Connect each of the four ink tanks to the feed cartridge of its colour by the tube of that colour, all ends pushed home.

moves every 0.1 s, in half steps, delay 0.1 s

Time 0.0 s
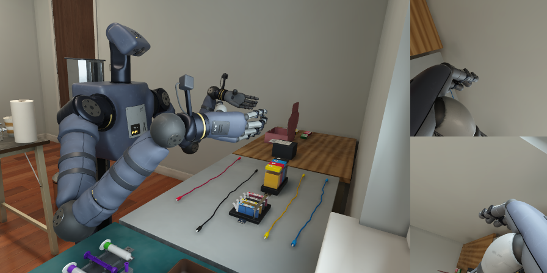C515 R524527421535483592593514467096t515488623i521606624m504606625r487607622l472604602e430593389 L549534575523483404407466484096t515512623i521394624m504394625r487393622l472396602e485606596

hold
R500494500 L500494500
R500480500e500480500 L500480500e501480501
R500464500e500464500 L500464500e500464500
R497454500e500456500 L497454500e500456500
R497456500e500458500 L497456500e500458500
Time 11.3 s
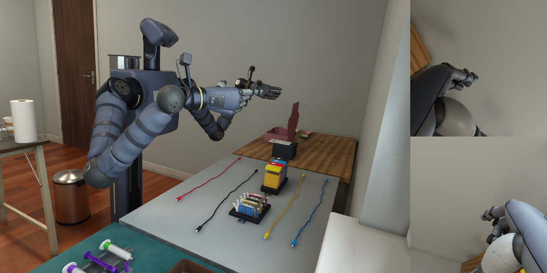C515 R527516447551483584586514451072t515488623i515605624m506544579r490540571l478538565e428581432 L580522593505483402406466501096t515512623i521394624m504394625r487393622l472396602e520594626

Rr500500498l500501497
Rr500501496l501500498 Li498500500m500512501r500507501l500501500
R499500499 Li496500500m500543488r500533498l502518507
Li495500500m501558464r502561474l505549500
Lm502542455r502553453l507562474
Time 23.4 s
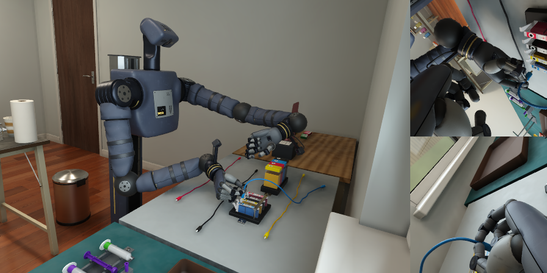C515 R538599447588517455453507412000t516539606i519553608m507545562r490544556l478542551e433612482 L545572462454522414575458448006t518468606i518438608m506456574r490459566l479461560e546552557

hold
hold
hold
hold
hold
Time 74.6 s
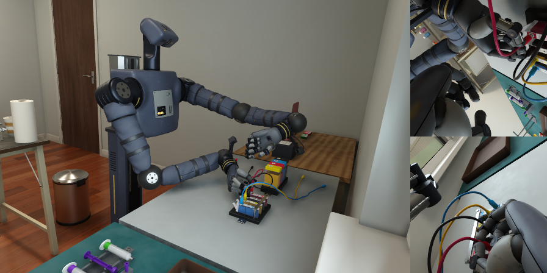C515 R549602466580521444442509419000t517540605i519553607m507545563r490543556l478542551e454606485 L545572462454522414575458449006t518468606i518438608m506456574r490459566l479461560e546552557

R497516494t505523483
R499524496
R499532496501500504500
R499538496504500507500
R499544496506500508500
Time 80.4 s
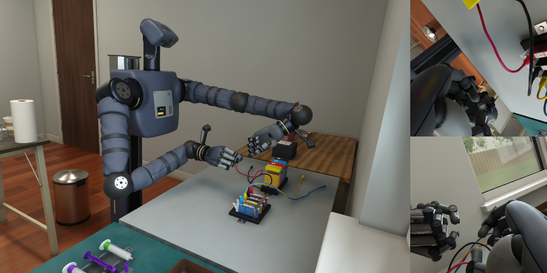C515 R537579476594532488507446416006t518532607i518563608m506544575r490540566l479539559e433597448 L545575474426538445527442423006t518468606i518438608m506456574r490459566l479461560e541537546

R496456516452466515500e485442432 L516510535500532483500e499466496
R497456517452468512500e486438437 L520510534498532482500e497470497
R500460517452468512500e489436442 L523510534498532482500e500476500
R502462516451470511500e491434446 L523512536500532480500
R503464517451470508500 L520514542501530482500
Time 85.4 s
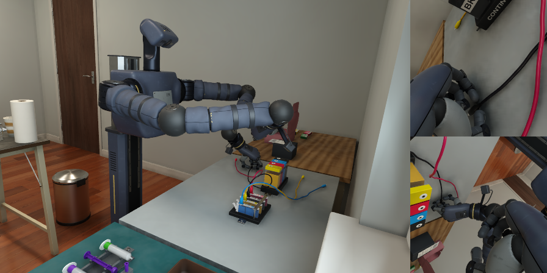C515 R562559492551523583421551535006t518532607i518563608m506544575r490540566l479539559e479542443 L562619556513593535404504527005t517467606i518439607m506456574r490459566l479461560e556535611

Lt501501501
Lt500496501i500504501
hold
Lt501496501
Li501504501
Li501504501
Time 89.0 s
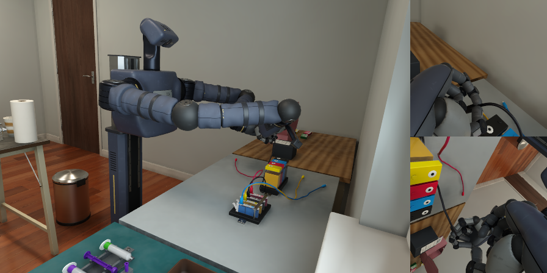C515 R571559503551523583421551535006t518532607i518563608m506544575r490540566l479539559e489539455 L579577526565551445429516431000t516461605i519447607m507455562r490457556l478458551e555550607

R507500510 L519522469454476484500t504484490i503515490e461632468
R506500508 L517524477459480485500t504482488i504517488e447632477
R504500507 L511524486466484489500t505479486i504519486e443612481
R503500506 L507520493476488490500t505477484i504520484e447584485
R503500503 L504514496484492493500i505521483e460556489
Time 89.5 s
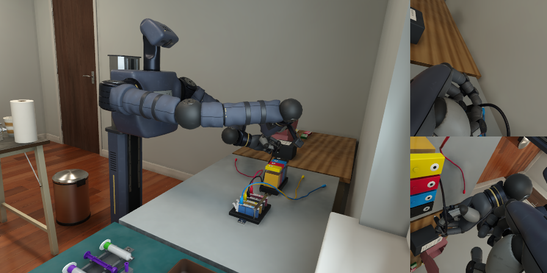C515 R573559505551523583421551535006t518532607i518563608m506544575r490540566l479539559e490539458 L584582520580524445444497417000t515460605i519448607m507455562r490457556l478458551e545576601

Lt506479486i504519486r500499499e480528495
Lt506483489i503516489m500499499r500499498l500499499
L500500500500500500500t505487492i502513492m500499498l500499498
Lt505490495i502510495m500500499l500500499
Lt505490495i501509495m499503506
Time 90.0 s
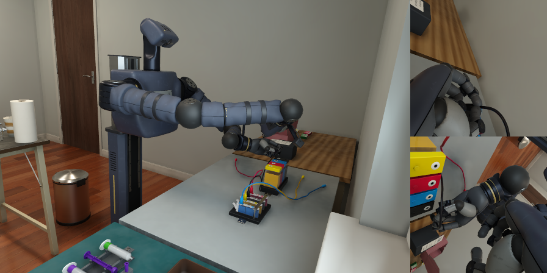C515 R574559506551523583421551535006t518532607i518563608m506544575r490540566l479539559e490539458 L585583520583518446447493416000t514460606i520448607m507454561r490457554l478457550e540584600

Lm499501508
Lm499501508r500500501
Lm500502506
Lm500503505
Lm500503505
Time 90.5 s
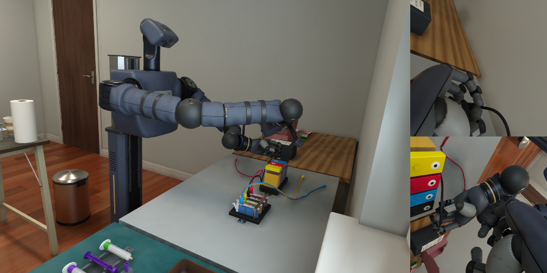C515 R574559506551523583421551535006t518532607i518563608m506544575r490540566l479539559e490539458 L585583519583518446447493416000t514461606i521448608m506457571r490457555l478458550e540584600

Lm500503505
hold
hold
hold
hold
Lm500502505
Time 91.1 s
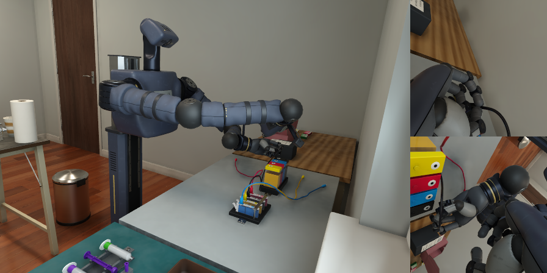C515 R574559506551523583421551535006t518532607i518563608m506544575r490540566l479539559e490539458 L585583519583518446447493416000t514461606i521448608m506462577r490457555l478458550e540584600

hold
Lm500502505
Lm500502505
Lm500502505
Lm500501506
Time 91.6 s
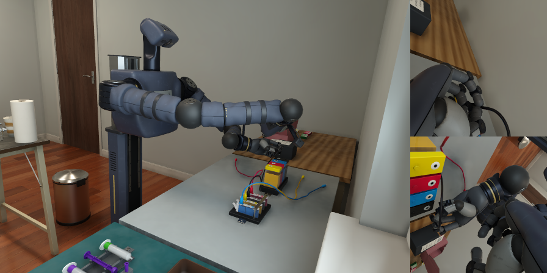C515 R574559506551523583421551535006t518532607i518563608m506544575r490540566l479539559e490539458 L585583519583518446447493416000t514461606i521448608m506465586r490457555l478458550e540584600

hold
hold
Lm500500506
Lm500500507
Lm500499507
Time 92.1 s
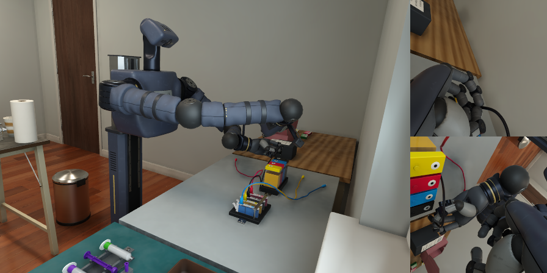C515 R574559506551523583421551535006t518532607i518563608m506544575r490540566l479539559e490539458 L585583519583518446447493416000t514460606i522448608m506467591r490457555l478458550e540584600

Lm500497508
L499500499m500496509
L490506490497498497500m500495510e487518487
L483512480493498496500e473532479
L487514485i499508495m499498502e473530485
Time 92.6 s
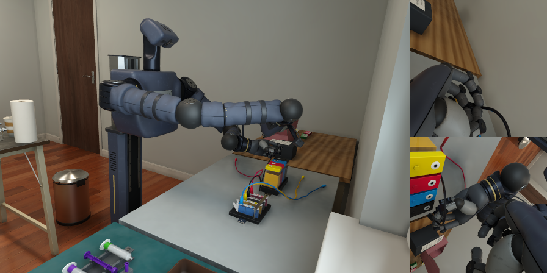C515 R574559506551523583421551535006t518532607i518563608m506544575r490540566l479539559e490539458 L584584518583516447447492415000t515460607i522448609m506467592r490457555l478458550e539585599

L496510496m499497503e480520497
L500510503499500499500m499496505e486516503
L501510504m500496507e487514504
Lm500496509e492510503
Li501507495m501496509
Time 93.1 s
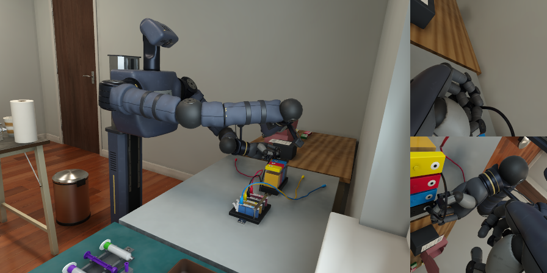C515 R573559506551523583422551535006t518532607i518563608m506544575r490540566l479539559e490539458 L583586517583513446447491416000t515460607i520447609m505466592r490457555l478458550e534591598

hold
R501500501
Lm499500500
hold
L501502501m498499501
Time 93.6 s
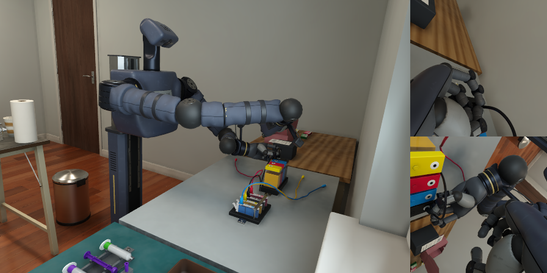C515 R573559506551523583421551535006t518532607i518563608m506544575r490540566l479539559e490539458 L583587517583514447447491415000t516460607i523448609m506466593r490457555l478458550e533592598

L504502510m499500501
L506502517m500500501e490508519
L506502523499500499500m502499502e485512521
L506502523e488510521
L507504515m501499501e489510514
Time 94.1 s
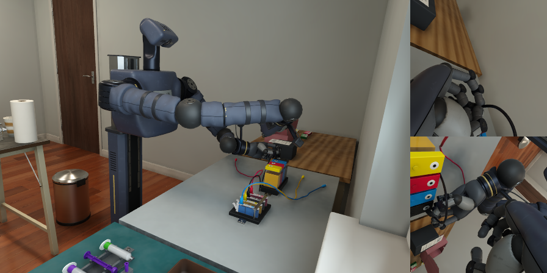C515 R573559506551523583422551535006t518532607i518563608m506544575r490540566l479539559e490539458 L584586520583512446447491416000t517461607i523447609m506466593r490457555l478458550e531593601

L506506508e489512506
Li498507495m499500500e490508502
Lm498500501
hold
hold
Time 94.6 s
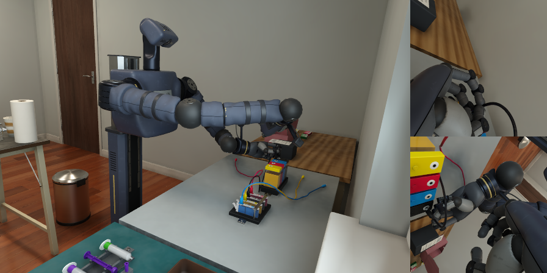C515 R573559506551523583422551535006t518532607i518563608m506544575r490540566l479539559e490539458 L584586521583512446447491416000t519461607i523447609m505466594r490457555l478458550e530595602

L501498504
L503488503e494506497
L506484500e491508494
L506486494m502500499e493506490
L504492496m503500499e496504493
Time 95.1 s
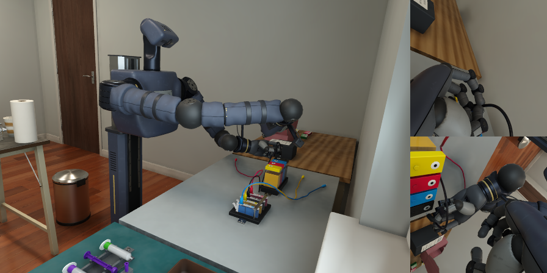C515 R574559506551523583421551535006t518532607i518563608m506544575r490540566l479539559e490539458 L585584521583513446447491416000t517460607i523447609m504466594r490457555l478458550e529596601

hold
Li498507495
L500498500m499500500
hold
hold
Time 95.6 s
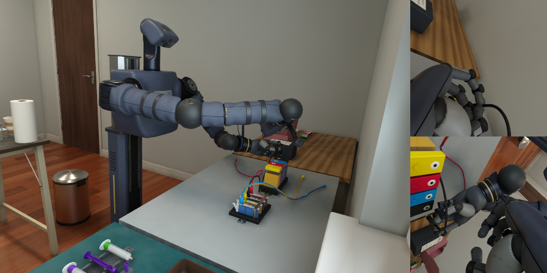C515 R573559506551523583421551535006t518532607i518563608m506544575r490540566l479539559e490539458 L585583521583513446447491416000t517460607i524447609m506466593r490457555l478458550e528596600

hold
L489504489e484512485
L478508479501500501500e471524472
L483510483e471522478
L494510494e477516492
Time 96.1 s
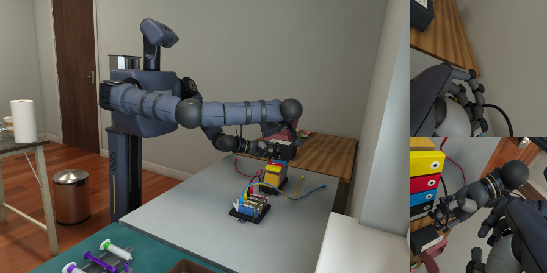C515 R573559506551523583421551535006t518532607i518563608m506544575r490540566l479539559e490539458 L583585518583514446447491416000t517460607i524447609m506466593r490457555l478458550e525599598

L500512503e482512499
L501512504e484512502
Le490508502
hold
hold
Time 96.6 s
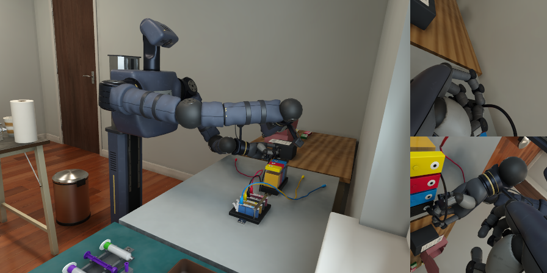C515 R573559506551523583421551535006t518532607i518563608m506544575r490540566l479539559e490539458 L583586518583513446447491416000t517460607i524447609m506466593r490457555l478458550e521602597

L501502501
Lt500498499m500496489r500503511l501503510
L503502506t501492495i497508494m500491480r500503509l501503508
L504502513t502485491i498513491m500493482r500501504l501501504e489506509
L507504515499500499500t504479485i500519485m500497491r500500497l501499498e482510510
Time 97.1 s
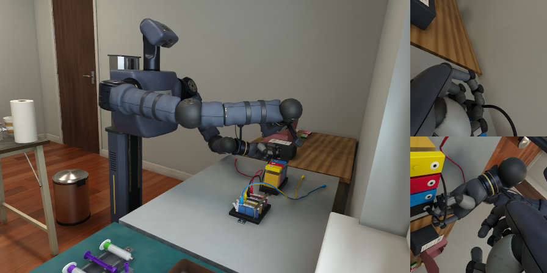C515 R573559506551523583421551535006t518532607i518563608m506544575r490540566l479539559e490539458 L583586519583513446447491416000t517460606i522447609m506460576r490460564l479461557e521602597

L507506515t505476483i503522481m500500497e482512510
L504510513t506474480i505524478m500500497r500500497l500500498e483510506
L503512508m500500497r500500497l500500498e482510502
L500518506m500500497l500500498e480512500
L500526506m500500497r500499498l500499498e479512502
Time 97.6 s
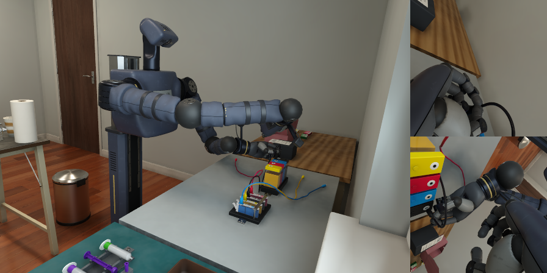C515 R573559506551523583422551535006t518532607i518563608m506544575r490540566l479539559e490539458 L584586520583511446447491416000t516460606i519447609m506459569r490460559l479460554e516604598

L500534506
L502542507503498503500m500500497r500499498l500499498
L502548507
L500548506
L500548503m500499499r499498499
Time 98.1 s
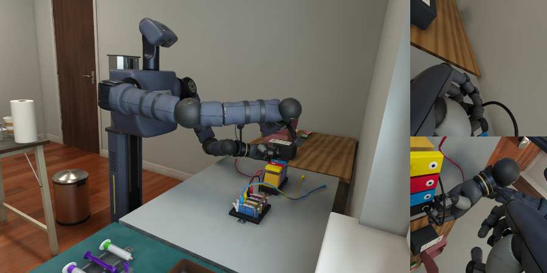C515 R573559506552523583422552535006t518532607i518563608m506544575r490540566l479539559e490539458 L584588521584509446447491416000t518460606i519447609m506458565r490458556l478459551e514606598

L500546503
L500534503
L500522503t504474480m500498499
L500510503
L500502503
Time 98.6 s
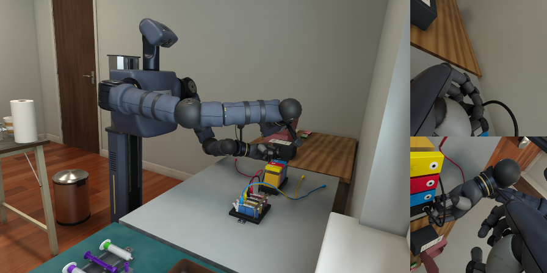C515 R573559506551523583422551535006t518532607i518563608m506544575r490540566l479539559e490539458 L584588521584511446447491416000t518460606i519447609m506456563r490457556l478459551e513606597

L500500503
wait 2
Lt504476483i505522481r500500501l500500501
Lt502488491i503511489m500500504r500500503l501501503
Lt500502498i500497496m500501509r500501505l501502507
Lt500508500i499491498m500500507r500502505l500501504
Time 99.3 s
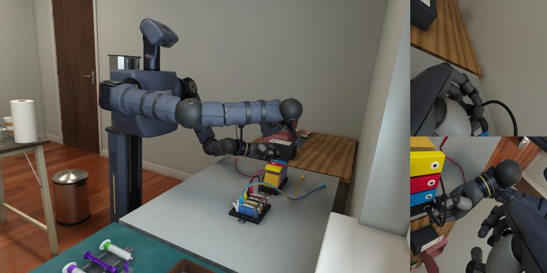C515 R573559506551523583421551535006t518532607i518563608m506544575r490540566l479539559e490539458 L584587521584512446447491416000t517460606i519446609m506456564r490457557l478459552e513606597

Lt500509501i499491499m500500503
Lt500507502i499494501m500500502r500500502l500500502
Lt500502501i500499501m500500502r500500502
Lm500500502r500500502
L492498506m500500502r500500502l501500501
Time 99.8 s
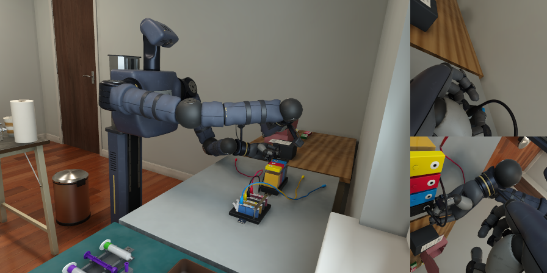C515 R573559506551523583421551535006t518532607i518563608m506544575r490540566l479539559e490539458 L584588521584512447447491415007t518469607i518437608m506457572r490459563l478460558e513606598

L478492517503502500500r500500502l501500501e498500523
L474486527514510500500e505494544
L484478534530518501500r500501501e519484563
L501476534541526504500e534470572
L513480527548528505500e544460570
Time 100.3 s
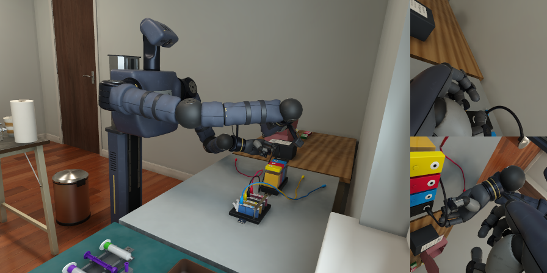C515 R573559506551523583421551535006t518532607i518563608m506544575r490540566l479539559e490539458 L580585526580519443442500419006t518469607i518438608m506457574r490459565l479460559e514605606

L526484517550530503500
L535490507550530503500
L545494499550530503500
L552500492550530503500
L558504486550530503500e553438518
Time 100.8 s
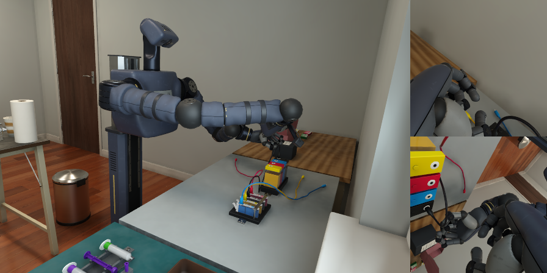C515 R573559506551523583421551535006t518532607i518563608m506544575r490540566l479539559e490539458 L588583530560553440420531448006t518468607i518438608m506457574r490460566l479460559e529589622

L563510481551530505500
L569512475551530505500
L570516471550532503500
L570520468550532503500
L570522465550530503500
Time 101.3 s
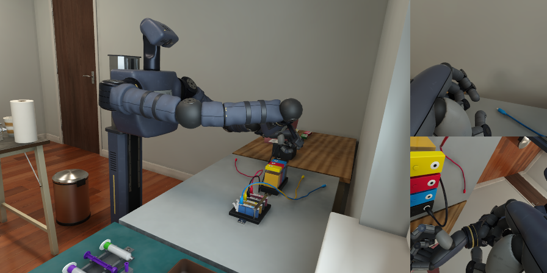C515 R573559506551523583421551535006t518532607i518563608m506544575r490540566l479539559e490539458 L603586525543578454410542486006t518468607i518438608m506457574r490460566l479460559e540578620

L567524462550530503500
L564526462550530503500e539452437
L560528464550530503500
L556528465550530503500
L546530467550530503500
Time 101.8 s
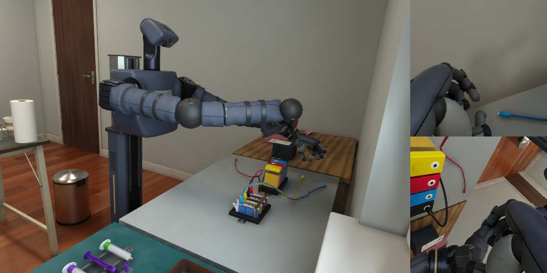C515 R573559506551523583421551535006t518532607i518563608m506544575r490540566l479539559e490539458 L623594517529595488412532534006t518468607i518438608m506457574r490460566l479460559e552563601

L536530471548528502500
L527526478542526502500
L517522486537522502500
L508516491530518501500
L503512494521514501500
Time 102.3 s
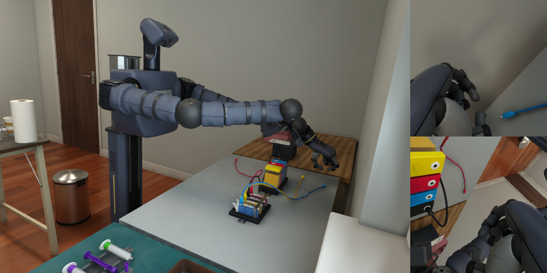C515 R573559506551523583421551535006t518532607i518563608m506544575r490540566l479539559e490539458 L631601512526595519422509562006t518468607i518438608m506457574r490460566l479460559e554556584

L500506497513508501500
hold
hold
hold
L499516501
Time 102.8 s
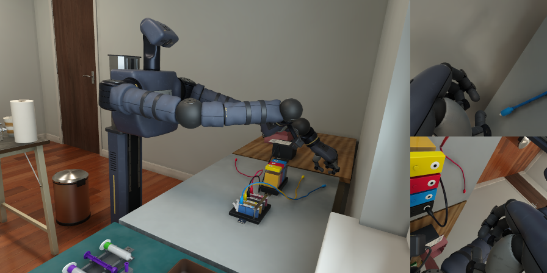C515 R573559506551523583421551535006t518532607i518563608m506544575r490540566l479539559e490539458 L631602512527593525426504567006t518468607i518438608m506457574r490460566l479460559e553555582

L499532501
L499548501
L497556500
L497554500
L497546500501500499500
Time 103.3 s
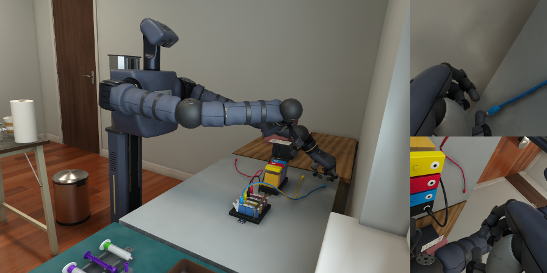C515 R573559506551523583421551535006t518532607i518563608m506544575r490540566l479539559e490539458 L630612512527593525426504567006t518468607i518438608m506457574r490460566l479460559e552560581

L499536501
L499526501
L500512500
hold
hold
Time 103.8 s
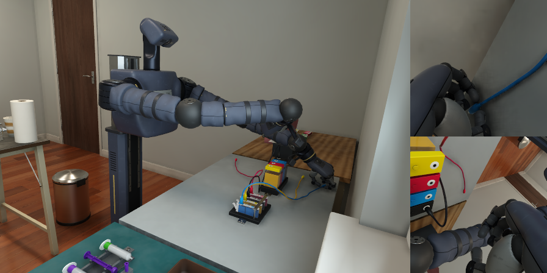C515 R573559506551523583422551535006t518532607i518563608m506544575r490540566l479539559e490539458 L630619512528593525426504567006t517468606i518438608m506457574r490460566l479460559e550563579

hold
Lt500495500i500505500
hold
Li500505500
L499506501i501504500
Lt501502500i500500501
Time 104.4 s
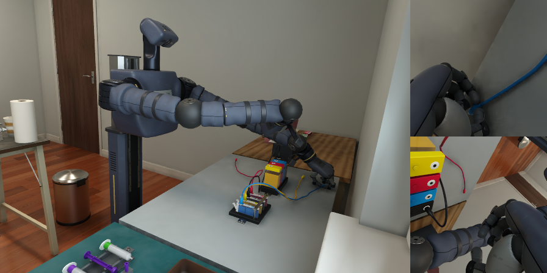C515 R573559506551523583421551535006t518532607i518563608m506544575r490540566l479539559e490539458 L630619512528593525426504567000t517464606i518442607m506457574r490460566l479460559e550563579

Lt502494496i502508496m500500499r500500499l500500499
Lt503483489i504517489m500500497r500500497l500500497
Lt504476484i505522484
L500500500t503479486i504520486m500500497r500500497l501499498
L500492500t503480487m500500497r500500497l501499498
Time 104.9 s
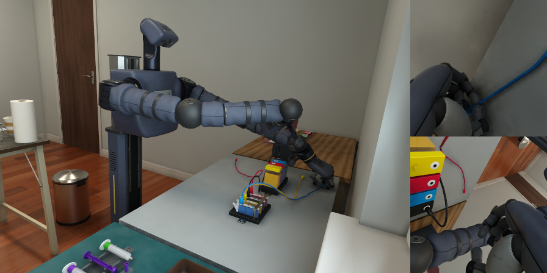C515 R573559506551523583421551535006t518532607i518563608m506544575r490540566l479539559e490539458 L630620512528593525426504567000t518460603i519447605m506457571r490460563l479460557e550563579

L500478500t503481488i504518488m500500497l501499498
L500458500t502484491i503516490m500500497r500500497l500500498e512478514
L499460501t502488494i503513493m500500497l500500498
L499478501t501491496i502511495m500500497r500499497l500500498
Lm500500497l500499498
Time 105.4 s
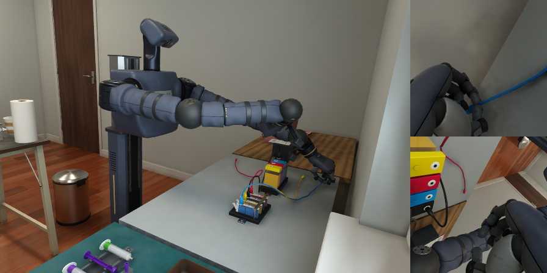C515 R573559506551523583421551535006t518532607i518563608m506544575r490540566l479539559e490539458 L630613513528593525426504567000t517460605i519447607m506457567r490460559l479459553e552560581

Lt502489494r500499498l500499498
Li502511493m500499498r500499498
R499500499 L499488501494498500500
R496500496 L499464501487492499500
R491500492 L496440504476484496500
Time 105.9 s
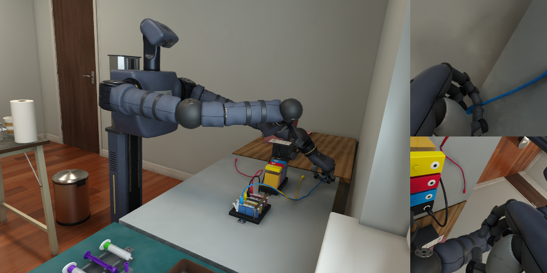C515 R573559506551523583421551535006t518532607i518563608m506544575r490540566l479539559e490539458 L630612512527593524425505566000t517461605i520447608m506456563r490458556l478458551e552559582

R490500487 L487418504465476496500
R486500483 L476410507459472496500
R484498482 L468410508455470495500t502486492i501514491m500499500r499499500
R483498478 L459420508453470494500t503484490i502516489
R480500475 L451430508453470494500t504481488i503518487e494514547
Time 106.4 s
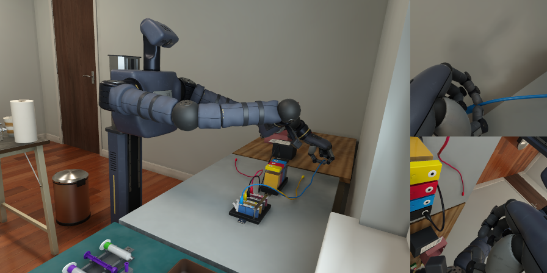C515 R571559502552523583422551535006t518532607i518563608m506544575r490540566l479539559e487540454 L626591513529596499414526544000t517461605i520447608m506455563r490458556l478458551e553560595

R477500472 L445440508453468494500t504479486i504520485
R474500469 L441448507452468495500t505477484i505521483
R473500468 L436460505453470496500t505476483i505522482
R473500468 L435468504455470495500t506476482
R474500469 L432478504455468495500
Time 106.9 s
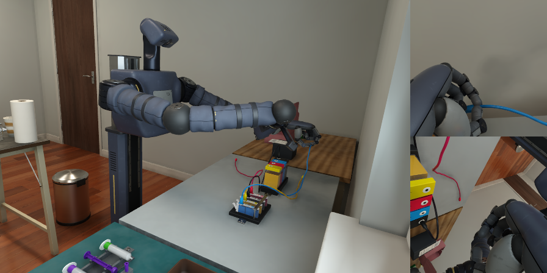C515 R564559494552523583422551535006t518532607i518563608m506544575r490540566l479539559e481541446 L611575514540586468409542502000t516460605i519448607m506455563r490457556l478458551e550566605

R475500471 L432486504452468495500e476546493
R477498472 L434494502452470495500e474548486
R478498473 L435502501453470494500e470552476
R480500475 L438510498455468495500t506476482i506523481
R483500478 L442516497455468495500
